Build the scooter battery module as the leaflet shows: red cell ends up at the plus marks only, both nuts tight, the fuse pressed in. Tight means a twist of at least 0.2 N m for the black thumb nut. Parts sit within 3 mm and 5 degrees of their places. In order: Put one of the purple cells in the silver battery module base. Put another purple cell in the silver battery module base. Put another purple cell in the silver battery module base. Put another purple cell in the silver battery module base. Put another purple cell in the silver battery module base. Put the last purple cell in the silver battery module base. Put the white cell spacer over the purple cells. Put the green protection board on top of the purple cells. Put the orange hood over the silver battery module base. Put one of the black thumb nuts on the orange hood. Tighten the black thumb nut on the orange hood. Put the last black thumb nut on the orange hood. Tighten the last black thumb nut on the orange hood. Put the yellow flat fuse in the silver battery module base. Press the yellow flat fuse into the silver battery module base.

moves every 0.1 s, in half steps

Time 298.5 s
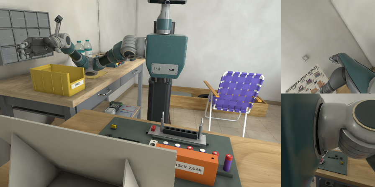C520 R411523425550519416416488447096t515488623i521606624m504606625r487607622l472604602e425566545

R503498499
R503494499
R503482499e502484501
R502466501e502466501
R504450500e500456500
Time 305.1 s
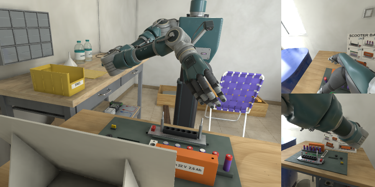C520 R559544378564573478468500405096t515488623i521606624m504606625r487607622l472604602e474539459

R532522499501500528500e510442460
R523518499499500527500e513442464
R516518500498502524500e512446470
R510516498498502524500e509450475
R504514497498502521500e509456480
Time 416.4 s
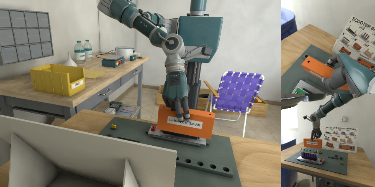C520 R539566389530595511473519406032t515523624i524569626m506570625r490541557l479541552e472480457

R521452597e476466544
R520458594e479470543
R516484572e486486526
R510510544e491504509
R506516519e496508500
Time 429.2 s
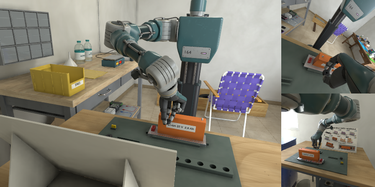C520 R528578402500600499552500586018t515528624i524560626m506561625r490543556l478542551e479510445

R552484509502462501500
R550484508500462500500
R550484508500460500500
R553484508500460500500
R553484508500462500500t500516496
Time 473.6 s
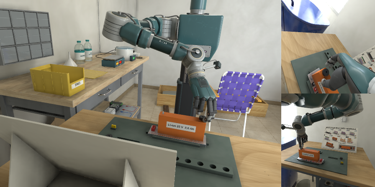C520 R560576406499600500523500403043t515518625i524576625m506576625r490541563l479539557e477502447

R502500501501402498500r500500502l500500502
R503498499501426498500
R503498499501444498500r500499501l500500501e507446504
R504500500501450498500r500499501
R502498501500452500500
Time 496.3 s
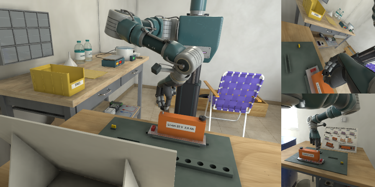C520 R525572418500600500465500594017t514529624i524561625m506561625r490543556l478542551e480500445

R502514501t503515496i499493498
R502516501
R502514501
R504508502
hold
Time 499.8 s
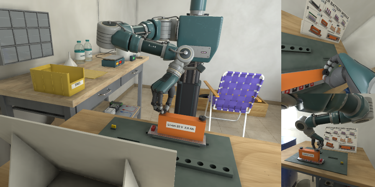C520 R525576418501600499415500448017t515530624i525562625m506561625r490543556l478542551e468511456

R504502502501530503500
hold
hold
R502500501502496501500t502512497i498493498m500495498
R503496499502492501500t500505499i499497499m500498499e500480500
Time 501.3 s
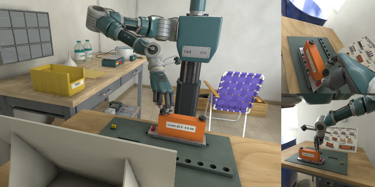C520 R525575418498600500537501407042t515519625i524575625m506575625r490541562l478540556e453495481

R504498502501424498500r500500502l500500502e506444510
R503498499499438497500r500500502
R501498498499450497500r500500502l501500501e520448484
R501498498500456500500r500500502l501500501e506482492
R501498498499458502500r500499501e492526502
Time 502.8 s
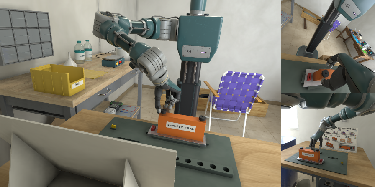C520 R525575418501600499563500578042t515519625i524575625m506575625r490540566l479539560e465502459

R501500503501386503500e564494432
R499500502501386503500
R499500502498386504500e555486452
R500500500498394504500
R500504500500432504500
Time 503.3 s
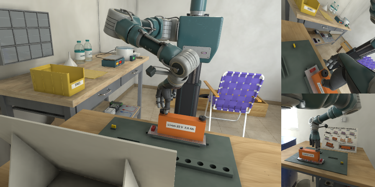C520 R525575418501600500471500596042t515519625i524575625m506575625r490540566l479539560e479500446

R500510500501474503500
hold
hold
R504500502
hold
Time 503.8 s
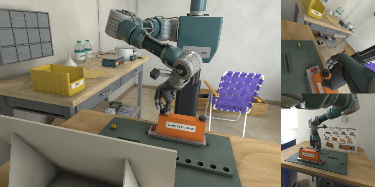C520 R525576418500600500467500594042t515519625i524575625m506575625r490540566l479539560e481500444

hold
hold
Rt500506500i500495500m500495500
hold
Rt500506500i500495500m500495500
Rt500505500i500495500m500495500
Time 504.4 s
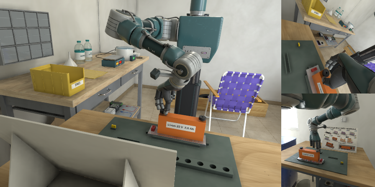C520 R525576418500600500467500594030t516525625i524570625m506570625r490540566l479539560e481500444

Rt499505500i500495500m500495500
Rt499501500i500495500m500495500
Ri500495500m500495500
Ri500495500m500495500
Ri500494500m500495500
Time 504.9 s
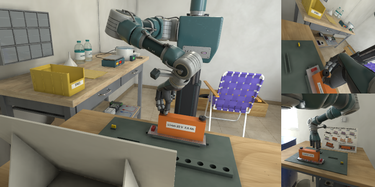C520 R525576418500600500467500594022t515525625i524563626m506562625r490540566l479539560e481500444

Ri500494500m500495500
Ri500499500m500495500
Rt500506499i499497499m500499499
Rt501512497i499495498m500497498r500500498l500501499
Rt501515496i499493497m500496497r500500497l501500497
Rm500495498l501501497
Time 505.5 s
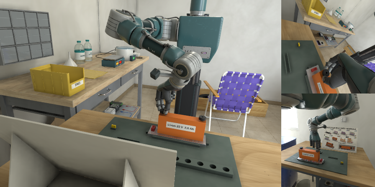C520 R525576418500600500467500594018t515527624i524560626m506559625r490540564l479539558e481500444

Rt501513497i499492498m500494498r500500497
R502498501r500500497l501500497
Ri498492498l500500498
Rr500500497l500500498
Rr500500497l500500498
R502498501500504500500
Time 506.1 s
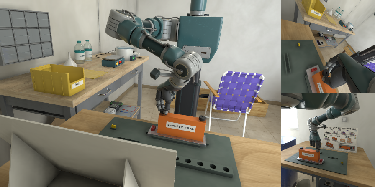C520 R525576418500600500467500594018t515527625i524560626m506559626r490540560l479540554e481500444

R502500501500522500500r500501498l500501498
R502500501497548501500e485504510
R502500501497576501500
R502500501498598499500t503514497m500494497r500501499l500501499e455512537
R502500501501608498500t504515496i499491497m499493496
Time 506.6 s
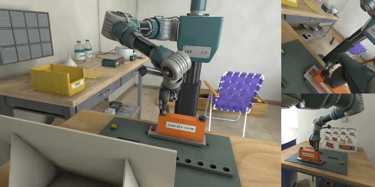C520 R525576418500600499516501599018t514527625i524560626m506559626r490541557l478541552e475502449

R502500501500610500500t504517495m499492496l500501499
R502500501498610499500t504518495i498490496r499501499
R502500501498612499500i498490497
R501500503498612499500r500501499
R501500503500610500500
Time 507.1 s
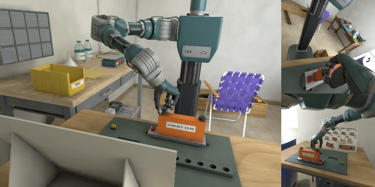C520 R525576417499600500592501540017t513528624i525560626m506559625r490542556l478542551e459505467

R499500502498610499500
R499500502498606499500e475438559
R501500503498588499500t506517495i497490496r499501500
R501500503499568502500
R501500503499556502500
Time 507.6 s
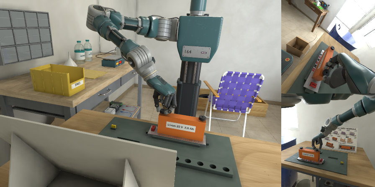C520 R525576417500600500591500459017t515528624i524561626m506559625r490543556l478542551e453494480

R500500504500552500500e502464510
R502500505500550500500t503516496i498487496e499488511
R503500506500550500500e491522518
R503500506499552502500e482550525
R502500505499552502500
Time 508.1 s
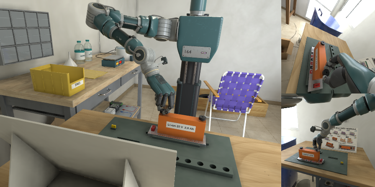C520 R525576417500600500564500423017t515528624i524561626m506559625r489543556l478542551e452494483

R503502504499560502500
R503502504499574502500
R503500504499586502500
R503500504500596500500e522536442
R504500502499606502500
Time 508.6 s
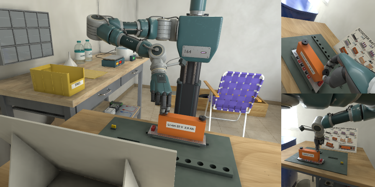C520 R525576417500600500510500400017t515528625i524561626m506559625r489543556l478542551e453505478

R504500502499610502500e552530403
R504500502499610502500
R505500503499610502500e567530409
R504500505501604503500e568500416
R505500503501566503500e547486446
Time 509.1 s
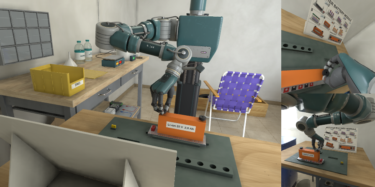C520 R524576417501600499418500443017t515528625i524560626m506559625r489543556l478542551e468511455

R505500503501526503500
R504500502
hold
Rt502513497i498491497m500495498
R504496502t501504499i499497499m500498499e501488498
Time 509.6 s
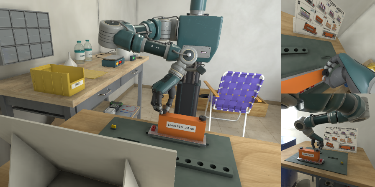C520 R524576417500600500412500453017t515528625i524560626m506558625r489543556l478542551e471510453

R504494502500494500500t500499500i500501500m500501500e500478500
R504492502500482500500t500499500i500501500m500501500e495464504
R504492502500466500500t500498500i500501500m500502500e484464517
R502494501500440500500t500498500i500502500e469470538
R502498501500416500500t500495499i500506499m500507499r500499501l500499501e444488567
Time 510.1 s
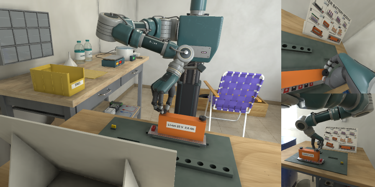C520 R525575417500600500426500432022t515525625i524564627m506562625r489543556l478542551e468502456

R502498501500398500500t500491499i499513498m500514499r500500503l500500503
R504500502500390500500t500492500i499511499m500514500r500498506l501498505e438482599
R504498502500388500500t500497500m501508500r500499503l501499503
R504498502500390500500i500501500r501497504l501498505e459470589
R502498501499400497500r501498503
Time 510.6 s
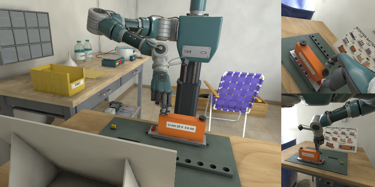C520 R525575418498600501513501401043t515518624i523576625m506576625r490541561l478540556e454497478

R503498499499414497500r500499503
R503500499501424498500r500500502l500500502e508444506
R503498499501438498500
R501498498498452499500r500501502
R500498500498458499500e509478491
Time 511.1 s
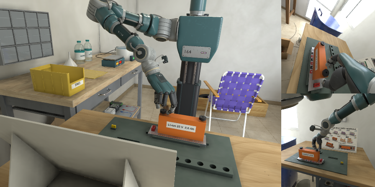C520 R525575417500600500567500426042t515518624i524575625m507576625r490540565l478539560e455484480

R500500500500458500500e492524502
R502500501500454500500
R503502504502444501500
R505500503500432500500
R505498503500424500500
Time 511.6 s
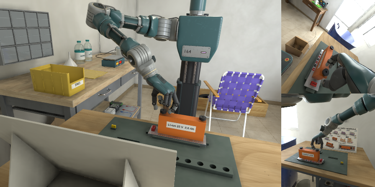C520 R525575417499600500592501461042t515518624i524575625m507576625r490540566l478539560e453494479

R504498502500412500500
R504500502500398500500e529532436
R504500502500388500500
R504500502502386501500e555508414
R504500502502386501500
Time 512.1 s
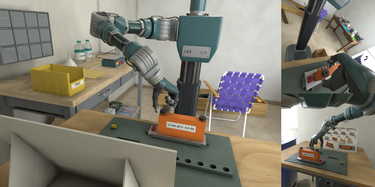C520 R525575418500600499589500546042t515518624i524575625m507576625r490540566l478539560e462501463

R502498501501386503500e564496423
R501500503499388502500
R499500502499388502500e562492440
R499500502501386503500
R500500500500392504500e552486458
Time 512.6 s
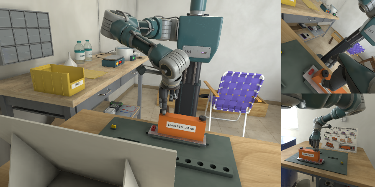C520 R525575418502600500498500600042t515518624i524575625m507576625r490540566l478539560e477500447

R501504498498428504500
R500508500498470504500
R499508502
hold
hold
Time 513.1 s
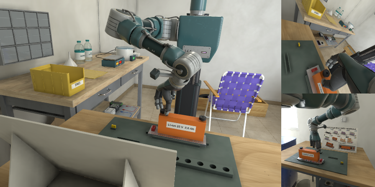C520 R525576418500600500467500594042t515518624i524575625m507576625r490540566l478539560e481500444

hold
Rt500505500i500496500m500496500
hold
Ri500496500m500496500
Rt500504500i500496500m500496500
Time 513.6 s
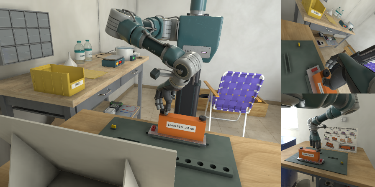C520 R525576418500600500467500594034t515523624i524571625m507572625r490540566l478539560e481500444

Ri500496500m500496500
Rt500503500i500496500m500496500
Rt500504500i500496500m500496500
Rt500504500i500496500m500496500
Rt500499500i500496500m500496500
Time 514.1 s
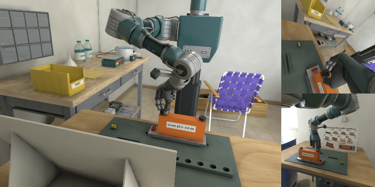C520 R525576418500600500467500594025t515526624i524566625m507566625r490540566l478539560e481500444

Ri500496501m500496501
Ri500496501m500496501
Ri500495500m500495500
Ri500493499m500494499
Rt500503500i500497499m500498499
Rt501509498i499495498m499496498r500500499l500500499
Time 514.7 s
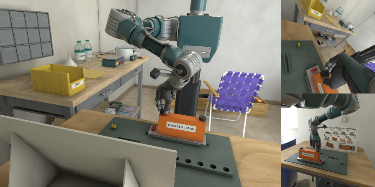C520 R525576418500600500467500594020t515524625i524559626m507560626r490540566l478539560e481500444

Rt501516496i498493497m499494497r500500497l501500497
Rt501517496i498491497m499492497
Rt501513497i499492497m500493497r500500497l501501497
Rt500510498i499493498m500494498r500500497l501500497
Rr500500497l500500498
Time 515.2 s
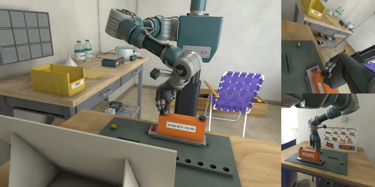C520 R525576418500600500467500594018t515526624i524559625m506560625r490540562l479540556e481500444

Rr500500497l500500498
R502500501500510500500r500500497l500500498
R504500500500532500500
R504500500500558500500r500501498l500501498e481508515
R504500500498586499500t501511497m500494497
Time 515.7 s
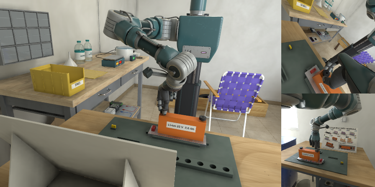C520 R525576418500600500496500600018t515526624i524559626m506560626r491541558l479540552e479501446

R504500500498604499500t501513497m500493497r499501498e450510543
R503500499498610499500t501514496i498492497m499492496r499501499l500501499
R503500499500610500500t502515496e443504560
R502500501500610500500r500501499l500501499
R503500499498610499500r500501499e442498575
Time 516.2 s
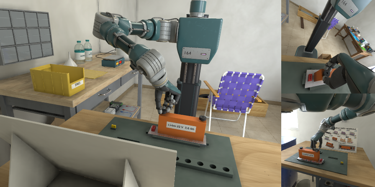C520 R525576418499600500581500559017t514527624i524558625m506560625r490542556l478542551e465502459

R501500498498610499500
R500500500497610501500e452482581
R500502500497610501500
R500500500498600499500e471468564
R498500499498578499500
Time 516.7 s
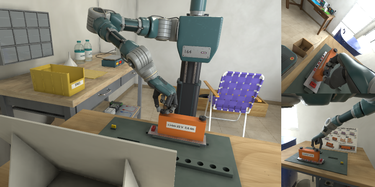C520 R525576417500600500596500470017t514528624i524559626m506561625r490542556l478542551e454497478

R498500499497560501500
R500500500497552501500e502454513
R499500502499550502500e505462507
R499500502499550502500e498492512
R501502503500550500500e487532520
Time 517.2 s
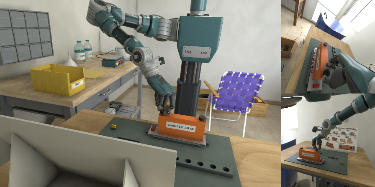C520 R525576417500600500572500430017t515528624i524559626m506561625r490542556l478542551e454489481

R501502503500550500500e480552525
R499500502499550502500
R499502502501562503500
R501502503501578503500
R498502504499592502500t501513497i498491497r500501500e513540464
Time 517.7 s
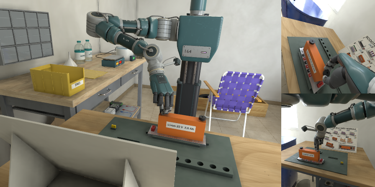C520 R525576417500600500522500403017t515528624i524559626m506561625r490542556l478542551e451501483

R498502504499602502500
R500500504499608502500e544532413
R500502504501612503500
R500502504501612503500e566534402
R502502505501610503500e570518408
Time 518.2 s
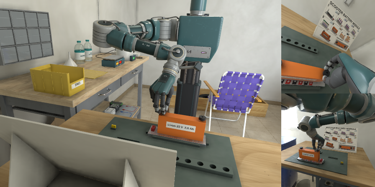C520 R525576417501600499432500427017t515528624i523559626m506561625r490543556l478542551e463510462

R501500507503594504500e563494425
R503500506503554504500
Rt500512497i499492497m500492497
R502500505t500513496i499491497
Rt500514496
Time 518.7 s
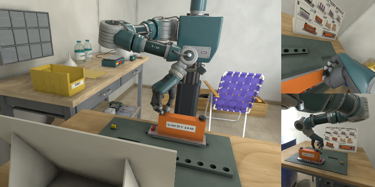C520 R524576417500600499412500453017t515527624i524558625m506560625r490543556l478542551e471510453

Rt500509498i499495498m500495498e501490498
R503496504502496501500t500502500i499499500m500499500
R503494504500490500500t500499500i499501500m500501500e497472501
R503492504500476500500t500499500i499502500m500502500e494464508
R503492504502456501500t499498500i500502500e479466523
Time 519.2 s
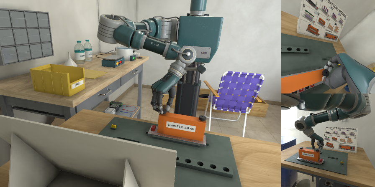C520 R525575417500600500417500444022t516525624i524562626m506563626r490543556l478542551e471505453

R504494502502430501500t499498500i500502500m500502500
R502498501500410500500t500494500i500510499m500508500r500499502l500499502
R502500501500396500500t500491500i500515499m500512500r500497504l500499503
R504500502500390500500t500494500r500498506l501498506
R504498500500386500500t500498500i500505500r500500504l500499504e446476601
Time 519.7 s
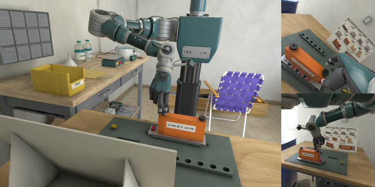C520 R525575417499600500479500402042t515518624i524576625m506573626r490541560l478540554e457500470

R504498500501390498500r500500503l500500503
R504498500499404497500i500498500r500500502l500500502e482460554
R504500502499416497500r500500502
R503498499499428497500r500500502
R503496499499442497500r500500502l501500501
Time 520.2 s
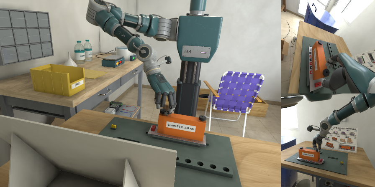C520 R525575418500600500562501422042t515518624i524575625m506575626r490541564l478540558e454488481

R501496498498454499500
R501498498499460502500r500499501e511480488
R503500499499460502500l500499501e488532505
R504502505500456500500
R503500504501442498500e479590509
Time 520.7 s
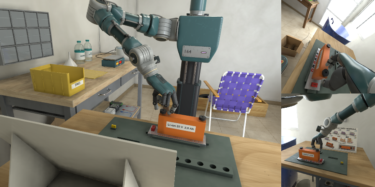C520 R525575417499600499585500447042t515518624i524575625m506575626r490540566l479539559e455487480

R504498502501426498500e484602500
R504498502500416500500
R504500502500404500500
R505500503500392500500
R504500502500388500500e545520420
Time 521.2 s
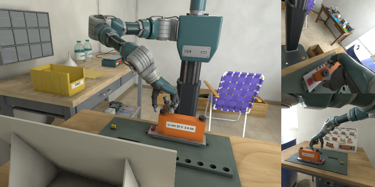C520 R525575418500600499595500532042t515518624i524575625m506575626r490540566l479539560e457504471

R504498502500386500500
R502498501501386503500e560500417
R502500501501386503500
R502500501500388504500
R501500503498388504500e563474441
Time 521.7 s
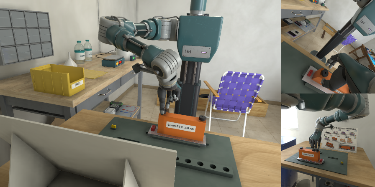C520 R525575418501600500523500597042t515518624i524575625m506575626r490540566l479539560e471506452

R499500502498386504500
R498500499501400503500e548474462
R500506500501440503500
R500508500
hold
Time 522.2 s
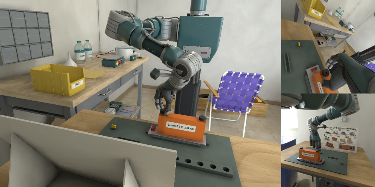C520 R525576418500600500466500594042t515518624i524575625m506575626r490540566l479539560e480501445

R502502501
hold
hold
Rt500504500i500496500m500495500
Rt500505500i500495500m500494500
